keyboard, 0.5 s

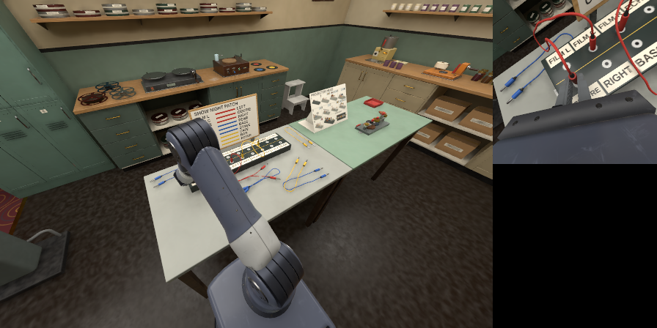R -285 672 598, -14 71 69, 98 0 19, 12. Base. Head -31 45. Camera 762, 0 71 71, 100 0 0

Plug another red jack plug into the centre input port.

> f12 x12
